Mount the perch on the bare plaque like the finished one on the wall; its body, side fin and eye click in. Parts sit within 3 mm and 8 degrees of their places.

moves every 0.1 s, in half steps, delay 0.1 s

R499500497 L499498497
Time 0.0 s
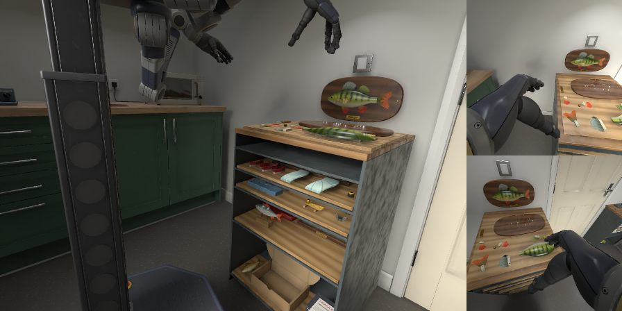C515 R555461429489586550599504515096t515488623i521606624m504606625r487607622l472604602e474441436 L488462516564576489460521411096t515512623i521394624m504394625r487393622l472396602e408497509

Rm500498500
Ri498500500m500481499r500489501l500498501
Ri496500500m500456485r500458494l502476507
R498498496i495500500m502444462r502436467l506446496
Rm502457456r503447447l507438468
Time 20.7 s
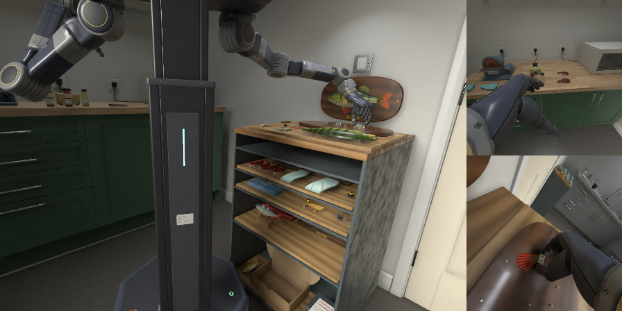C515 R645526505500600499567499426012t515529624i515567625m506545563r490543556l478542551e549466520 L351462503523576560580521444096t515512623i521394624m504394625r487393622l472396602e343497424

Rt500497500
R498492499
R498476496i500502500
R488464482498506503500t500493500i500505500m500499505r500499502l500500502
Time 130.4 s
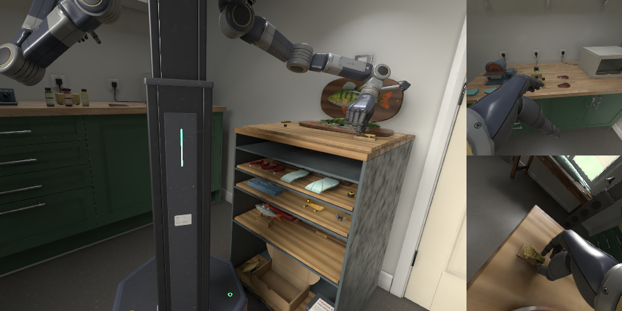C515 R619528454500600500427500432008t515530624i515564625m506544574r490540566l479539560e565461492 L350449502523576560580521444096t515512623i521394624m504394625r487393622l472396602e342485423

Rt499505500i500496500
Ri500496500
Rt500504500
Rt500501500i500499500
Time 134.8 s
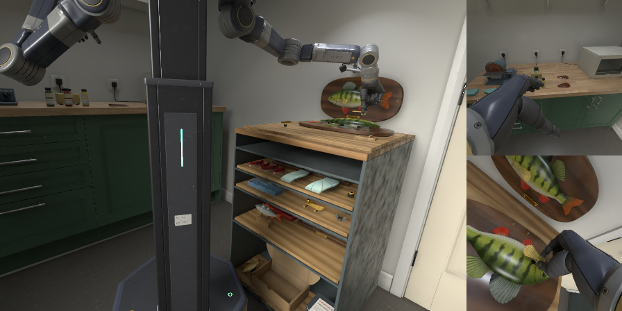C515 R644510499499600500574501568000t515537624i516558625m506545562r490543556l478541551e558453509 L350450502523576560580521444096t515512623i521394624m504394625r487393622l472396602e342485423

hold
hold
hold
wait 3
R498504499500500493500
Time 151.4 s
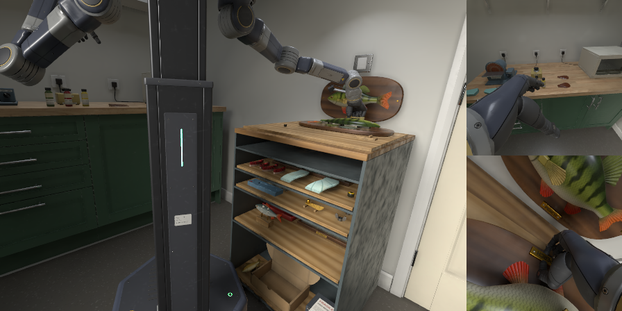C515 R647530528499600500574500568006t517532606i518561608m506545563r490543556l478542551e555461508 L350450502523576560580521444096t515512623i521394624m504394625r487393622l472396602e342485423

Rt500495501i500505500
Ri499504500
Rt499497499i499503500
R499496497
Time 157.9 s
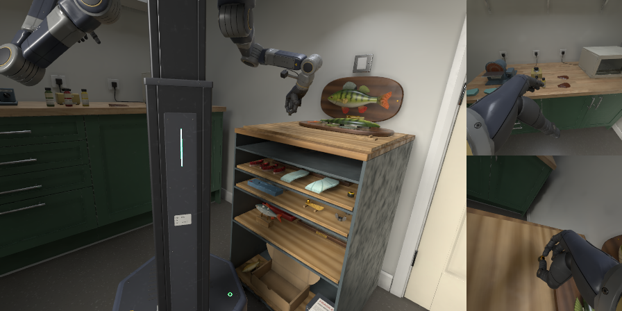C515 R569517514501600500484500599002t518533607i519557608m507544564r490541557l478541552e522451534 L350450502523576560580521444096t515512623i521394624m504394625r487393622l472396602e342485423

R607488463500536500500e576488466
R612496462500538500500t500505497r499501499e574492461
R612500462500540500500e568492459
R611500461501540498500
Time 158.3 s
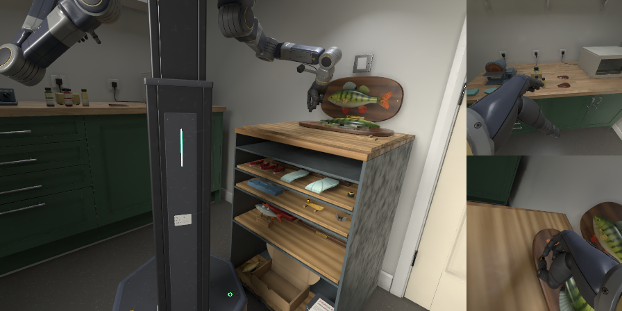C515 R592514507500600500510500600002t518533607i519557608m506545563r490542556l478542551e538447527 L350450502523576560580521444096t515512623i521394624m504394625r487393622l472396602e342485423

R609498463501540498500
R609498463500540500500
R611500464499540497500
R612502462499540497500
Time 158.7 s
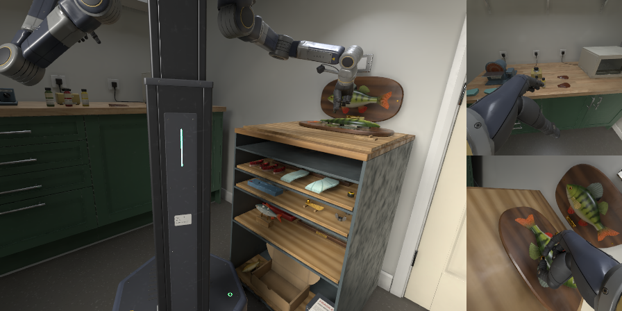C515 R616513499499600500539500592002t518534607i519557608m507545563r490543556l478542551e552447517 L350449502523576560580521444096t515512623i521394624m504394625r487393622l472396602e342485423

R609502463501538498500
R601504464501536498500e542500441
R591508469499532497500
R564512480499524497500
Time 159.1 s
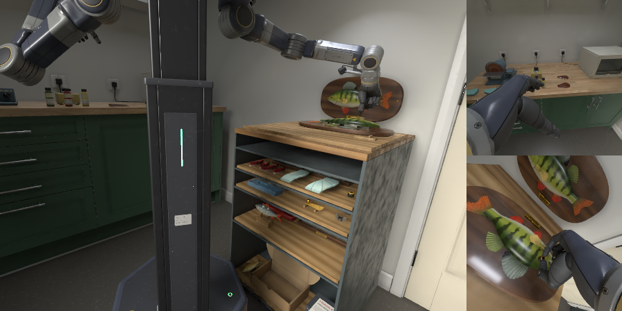C515 R640514491499600500564500577002t518534607i519557608m507545563r490543556l478542551e562448504 L350449502523576560580521444096t515512623i521394624m504394625r487393622l472396602e342485423

R534518489501514498500
R515514496501506498500
R506506499
R500502500
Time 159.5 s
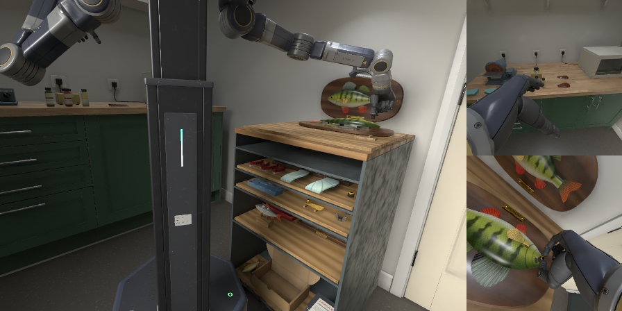C515 R650517488500600500572500569002t518534607i519557608m507545563r490543556l478542551e566450497 L350449502523576560580521444096t515512623i521394624m504394625r487393622l472396602e342485423

hold
hold
hold
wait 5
R497498498
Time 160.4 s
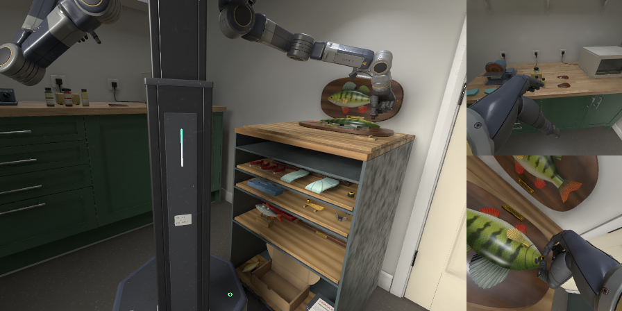C515 R650518488500600500572500569002t518534607i519557608m507545563r490543556l478542551e565450497 L350449502522576560580521444096t515512623i521394624m504394625r487393622l472396602e342485423

hold
hold
hold
R499500497
R499502497
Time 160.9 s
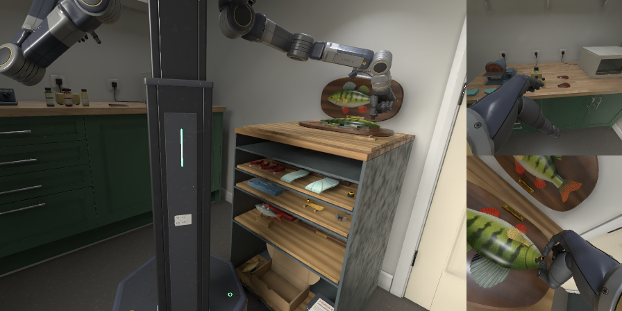C515 R650518488500600500572500569002t518534607i519557608m507545563r490543556l478542551e565450497 L350449502523576560580521444096t515512623i521394624m504394625r487393622l472396602e342485423

R498506496
R497508498
R497506498
R499504497
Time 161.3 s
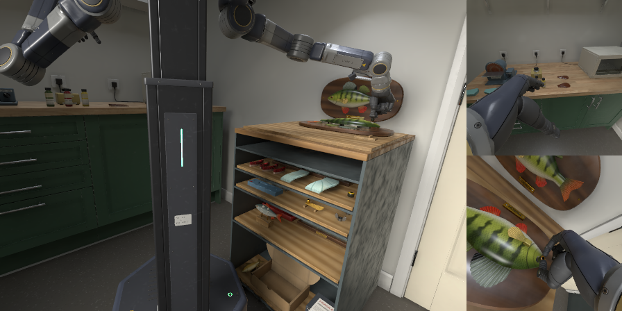C515 R649519488500600500572500569002t518534607i519557608m507545563r490543556l478542551e565451497 L350449502523576560580521444096t515512623i521394624m504394625r487393622l472396602e342485423

R499504497
R499506497
R498504499
R497502501
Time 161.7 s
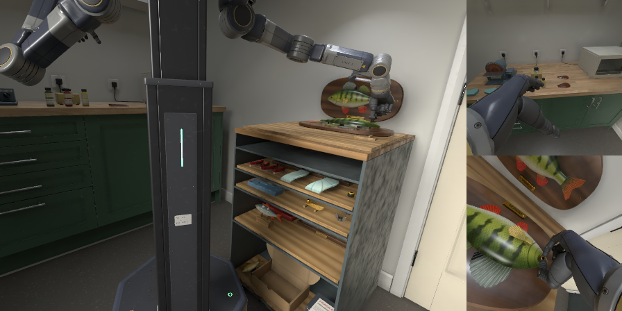C515 R649521488500600500572500569002t518534607i519557608m507545563r490543556l478542551e565452497 L350449502523576560580521444096t515512623i521394624m504394625r487393622l472396602e342485423

R499500502
R499500502
hold
R498500499
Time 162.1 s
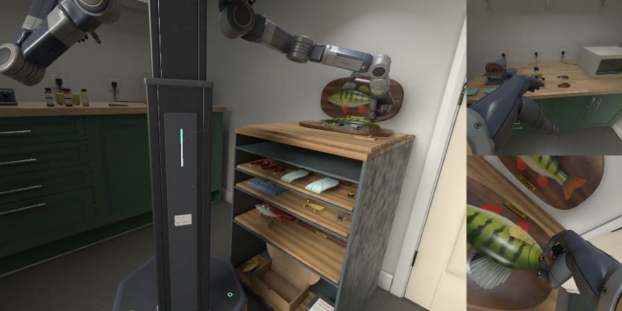C515 R649521488500600500572500569002t518534607i519557608m507545563r490543556l478542551e565452497 L350449502523576560580521444096t515512623i521394624m504394625r487393622l472396602e342485423

R498502499
R498502499
R498502499
R498502499
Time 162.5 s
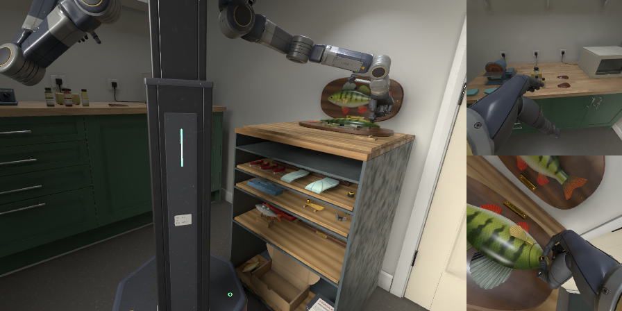C515 R649522488500600500572500569002t518534607i519557608m507545563r490543556l478542551e565452497 L350449502523576560580521444096t515512623i521394624m504394625r487393622l472396602e342485423

hold
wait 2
R498500499
Rt500504498i500496498
R498500499t500501499i500499499
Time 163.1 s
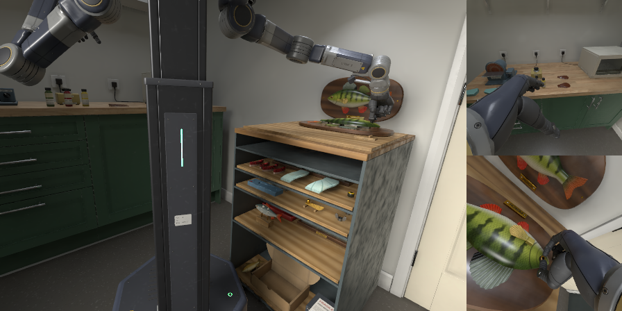C515 R649522488500600500572500569002t518534607i519557608m507545563r490543556l478542551e565453497 L350449502523576560580521444096t515512623i521394624m504394625r487393622l472396602e342485423

Rt500499500i500501500
Rt500497500i500502500
Rt500496500i500504500
Rt500496500i499507500m500499504r500498502l500499501
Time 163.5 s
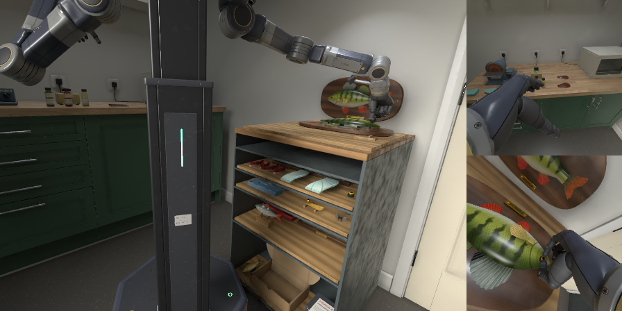C515 R649522488500600500572500569003t517533606i519558608m507545563r490543556l478542551e565453497 L350449502522576560580521444096t515512623i521394624m504394625r487393622l472396602e342485423

Rt500498500m500499506r500498506l501498505
Rr500500505l500499503
Rm500500506r500499504l501499505
Rt500501500i500500499m500500506r500500502l501499504
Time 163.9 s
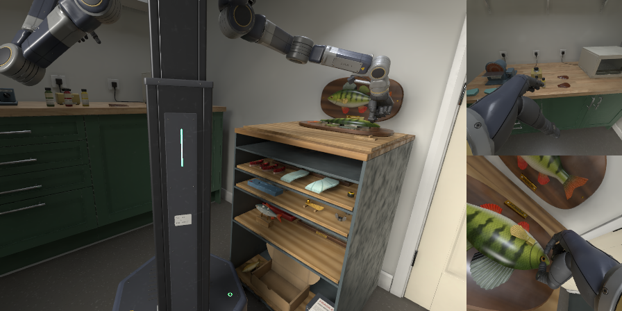C515 R649522488500600500572500569010t517529606i518564608m506543568r490541560l478540555e565453497 L350449502522576560580521444096t515512623i521394624m504394625r487393622l472396602e342485423

Rr500500502l501499504
Rr500500502
Rr500500502
R499498497m500500501r500500502l500500501
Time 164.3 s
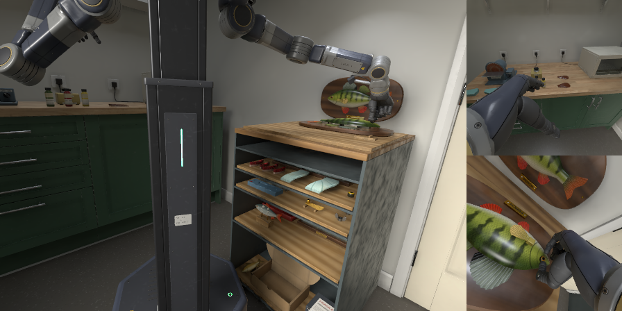C515 R649522488500600500572500569009t517530606i518564607m506543574r490541564l479539559e565453497 L350449502523576560580521444096t515512623i521394624m504394625r487393622l472396602e342485423

R499494497r500500502
R499490497t500504500i500496500
R498490496500502500500i500495500
R497492493t500504500
R496496495i500495500
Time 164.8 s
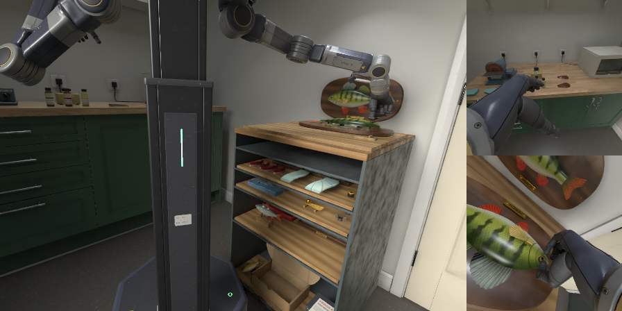C515 R649521488500600500573500569005t517533607i518562608m507543574r490541566l478539560e565452497 L350449502522576560580521444096t515512623i521394624m504394625r487393622l472396602e342485423

Rt500502500i501495500
R498506499
R499512497t500502500i501495500
R499516497t500502500i500495500
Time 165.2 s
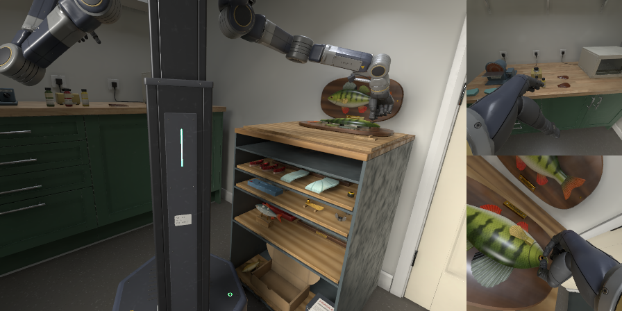C515 R649521488500600500573500568000t517535607i519556608m507543574r490541566l478539560e565452497 L350449502523576560580521444096t515512623i521394624m504394625r487393622l472396602e342485423

R498520496t500503500e501504496
R496526495t501503498i500498499e502506494
R496534495m500500499r500500499l501500499
R496540495t501502498i500500501m500500498
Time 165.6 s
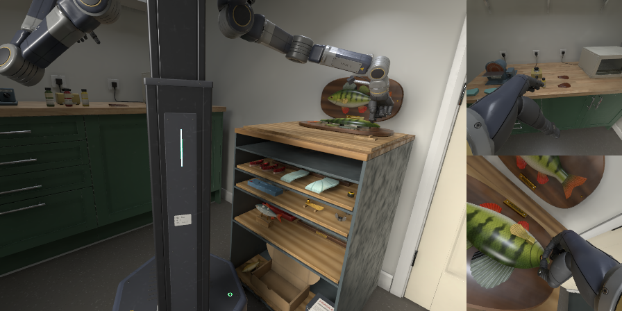C515 R649523488501600501573499568000t517536607i519551605m507543574r490541566l478539560e565453496 L349450502523576560580520444096t515512623i521394624m504394625r487393622l472396602e342485423

R494544494r500500498l500500498
R494544494
hold
hold
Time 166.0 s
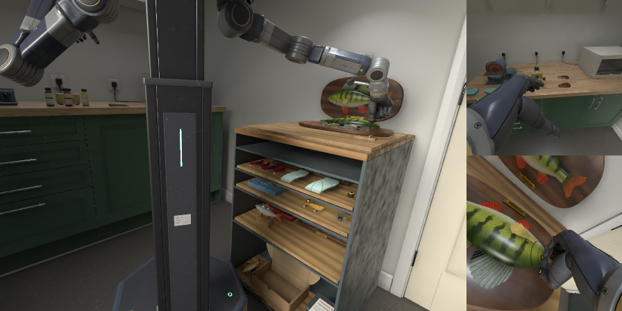C515 R649523487502600501573498568000t517536604i520553603m507543573r490541564l478539558e565454496 L349450502523576561580520444096t515512623i521394624m504394625r487393622l472396602e342485423

R496532495m500500499
R498522496
R498510499l501500499
R498500499m500500499r500500499
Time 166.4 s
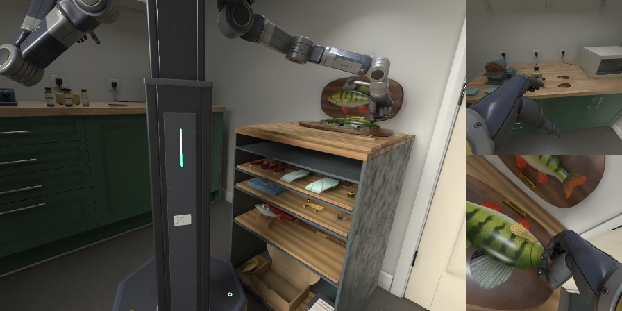C515 R649523488501600501573499568000t518536605i520552603m507543572r490541564l478539558e565453496 L349450502523576560580521444096t515512623i521394624m504394625r487393622l472396602e342485423

R499496497t501500500i499503503r501500500l501500500
R498494496t500496502i498509503m500500502r500500502l500500502
Rt500493502i498512503
R498498499i498511501
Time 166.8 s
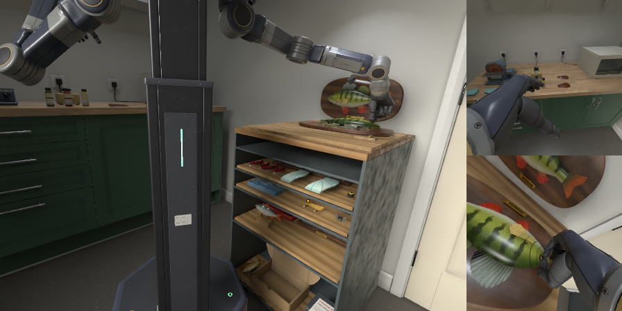C515 R649522487500600500573500568000t518535606i519556607m507543572r490540564l479539558e565453497 L350449502522576560580521444096t515512623i521394624m504394625r487393622l472396602e342485423

R500502500i499506500m499500502r500500501l500500501
Rt500499500i500502500
R501502498
R500502500t500505499i501496500
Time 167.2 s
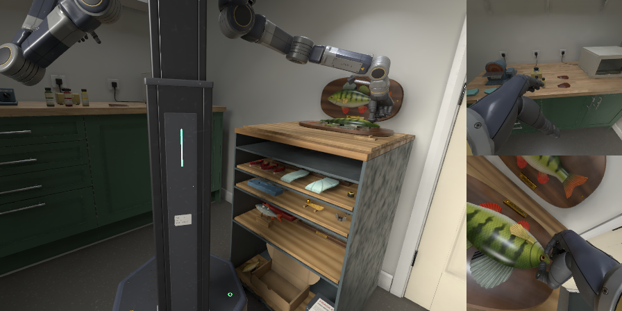C515 R649523488500600500573500568009t518530607i518565608m506543574r490540566l478539559e565453497 L350449502523576560580521444096t515512623i521394624m504394625r487393622l472396602e342485423

Ri501495500
Ri500495500
Ri500495500
Rt500497500i500495500
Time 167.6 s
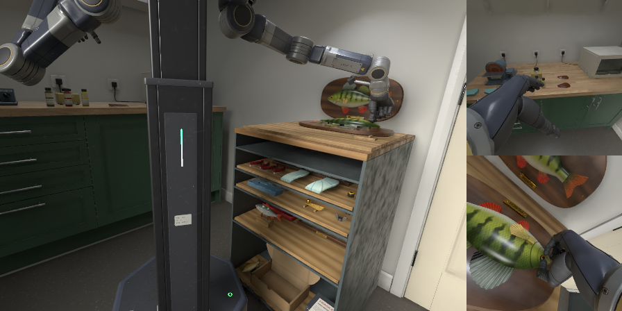C515 R649523488500600500573500568002t518534606i518560608m506543575r490540566l478539560e565453497 L350449502523576560580521444096t515512623i521394624m504394625r487393622l472396602e342485423

Ri501495500
Rt500498500i500499500
Rt500502499i500498498m500500499r500500499l500500499
Rt500506498i500496497m501500497r500500497l501500497
Rt500506498i501495497
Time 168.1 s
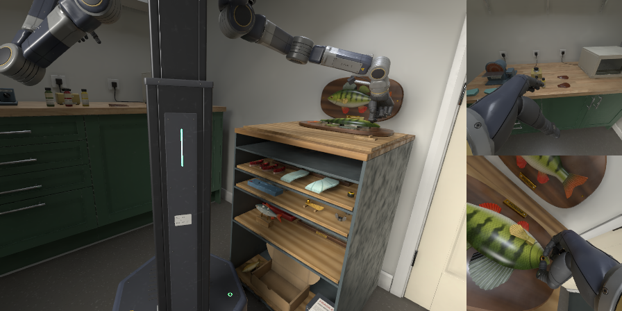C515 R649523488500600500573500568003t518532606i518557608m506543574r490540566l478539559e565453497 L350449502522576560580521444096t515512623i521394624m504394625r487393622l472396602e342485423

Rt500505498m500500497r500500497
Rt500506498i501493497m500500497r500500497l501500498
Rm500500497l501500498
Rm500500497r500500497l500500498
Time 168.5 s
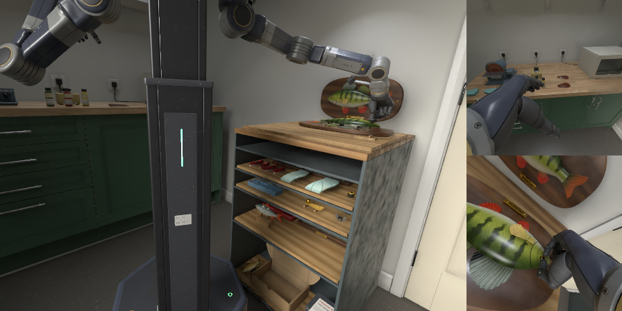C515 R649523488500600500573500568001t518534606i518558608m506543571r490540562l479539556e565453497 L350449502523576560580521444096t515512623i521394624m504394625r487393622l472396602e342485423

Rm500500497r500500497l500500498
hold
Rm500500497r500501497l500501498
hold
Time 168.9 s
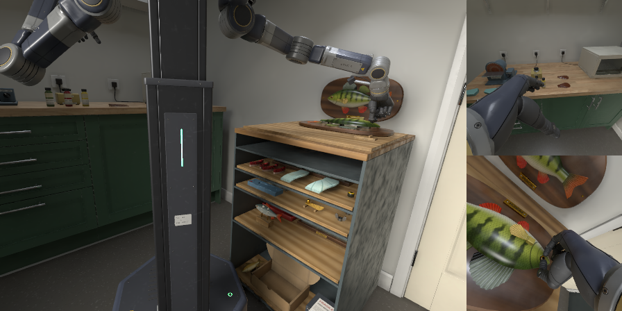C515 R649523488500600500573500568001t518534606i518558608m507543566r490540558l479539553e565453497 L350449502523576560580521444096t515512623i521394624m504394625r487393622l472396602e342485423

Rm500500497l500501498
R499498497
R499496497m500501498r499501499l500501499
R499494497
R499492497
hold
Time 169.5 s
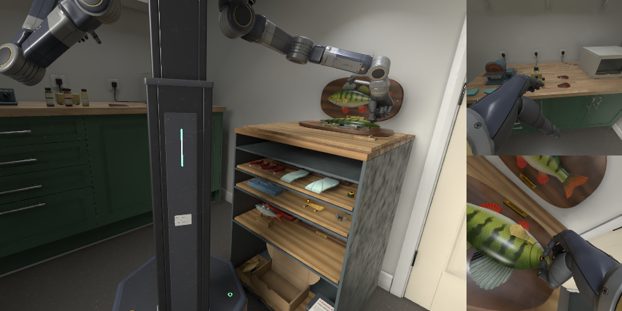C515 R649523488500600500573500568002t518534607i518557609m507544563r490542556l478541551e565453497 L350449502522576560580521444096t515512623i521394624m504394625r487393622l472396602e342485423

hold
Rt500503499i500498499m500501500r500501500
Ri500498500
Rt500501502i500499502m500499512r500498510l501498509
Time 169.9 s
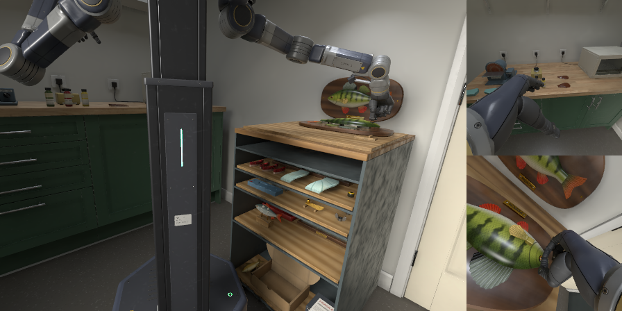C515 R649522488500600500573500568000t518539604i519552605m507545563r490542556l478541551e565453497 L350449502523576560580521444096t515512623i521394624m504394625r487393622l472396602e342485423

Rt500502502i500499502
Rt500503501
Rt500499500i500500501l500500502
Rt500502498i500497498m500500499r500500499l500500499
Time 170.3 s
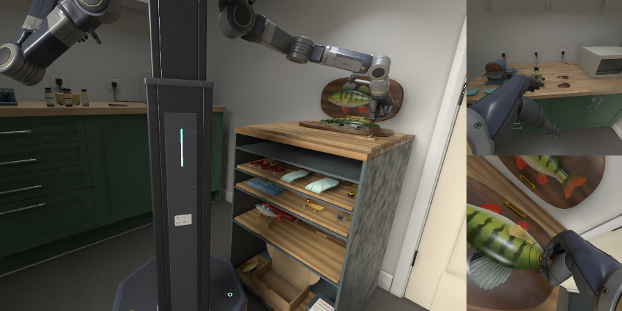C515 R649522488500600500573500568000t517540607i519552608m507543574r490540566l479539560e565453497 L350449502523576560580521444096t515512623i521394624m504394625r487393622l472396602e342485423

Rt501505497i501495497m500500497r500500497l500500497
R498494499i501495497m500500498r500500498l501500498
R498478499t500502499i500499499
R494464508t500497500i499505500m500500501r500500502l500500501
R482462534t500494501i499509501m499500502l500500502
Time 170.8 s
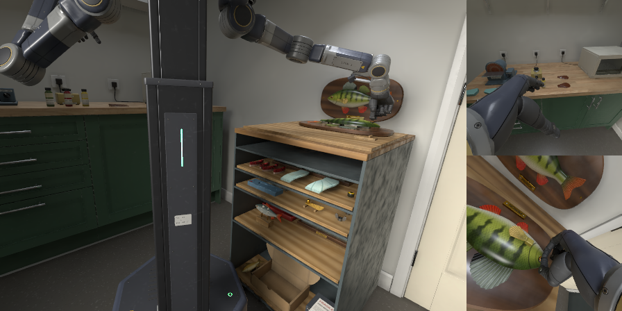C515 R649520488500600500573500568000t517540606i519551607m507543572r490540564l479539558e565452498 L350449502522576560580521444096t515512623i521394624m504394625r487393622l472396602e342485423

R472474553
R474494545
R485508526t500499500e485498522
R493510510
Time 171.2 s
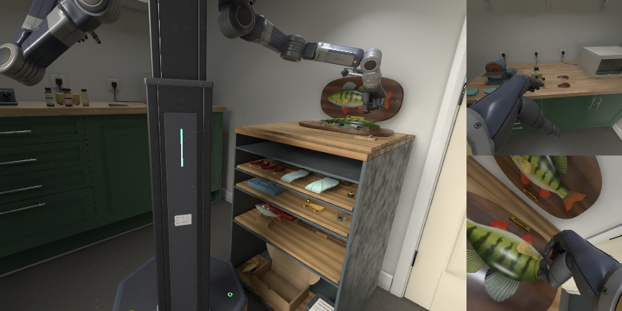C515 R645515497500600500573500568002t517535607i518559608m506543574r490540566l479539559e560450507 L350450502522576560580521444096t515512623i521394624m504394625r487393622l472396602e342485423

R497504501
hold
hold
hold
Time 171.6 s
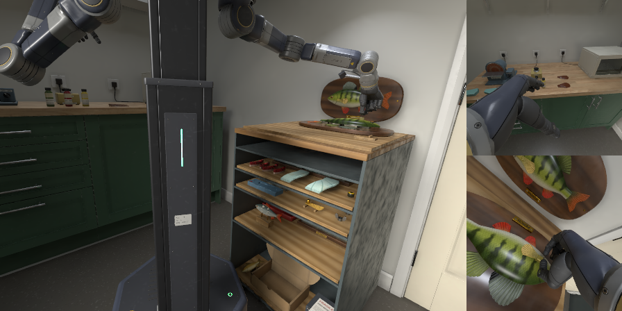C515 R644517498500600500573500568002t517534606i518560608m506543574r490540566l479539560e559450508 L350449502522576560580521444096t515512623i521394624m504394625r487393622l472396602e342485423

hold
hold
R499502497t500502500i500498500
R498504499t500505500i500495500
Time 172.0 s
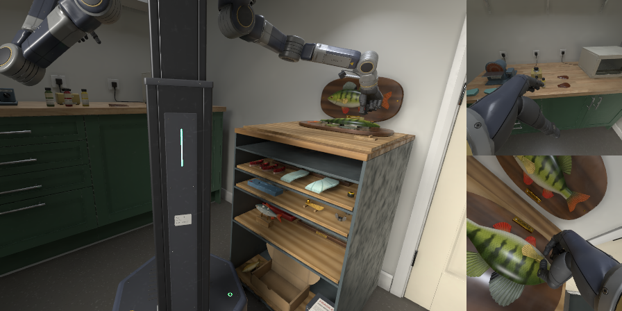C515 R644517499500600500573500568002t517535606i518560608m506543574r490540566l479539560e559450508 L350450502523576560580521444096t515512623i521394624m504394625r487393622l472396602e342485423

R498506499i500495500
R498506499i500494500
R499506497i501495499
R499506497t500502500
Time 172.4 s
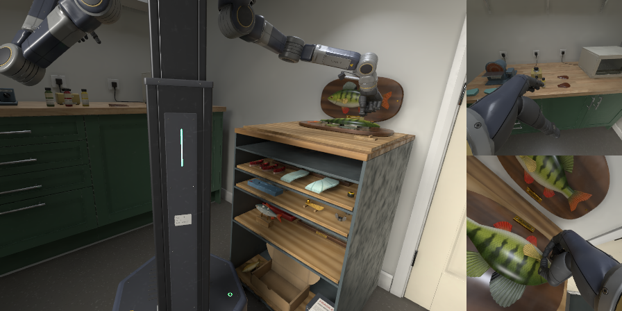C515 R644518499500600500573500568000t517539607i519554609m506543574r490540566l479539560e559451508 L350450502523576560580521444096t515512623i521394624m504394625r487393622l472396602e342485423

R498512496t500503500
R496520495t500502498i500497498
R496530495t502513491i502487491m500500498r500501498l500500498
R496538495t504523481i505478482m501500497r500500497
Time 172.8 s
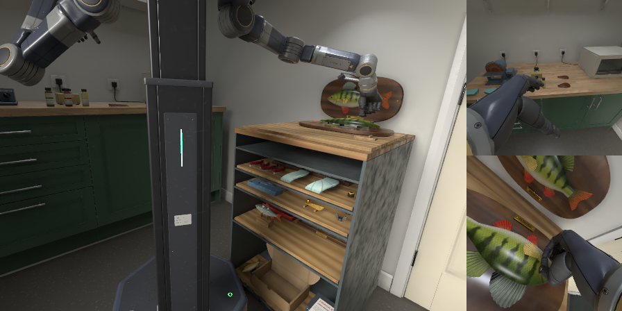C515 R644519499501600501573499568000t517541605i519552606m506543574r490540566l479539559e559452507 L349450502523576560580521444096t515512623i521394624m504394625r487393622l472396602e342485423

R494546494t506530474i507473475l501500497
R493552493t506529475i507473476m500500497r500500497l501501497
R494554494t506528476i507473477m500500497r500500497
Rt506527477m500500497l501501498
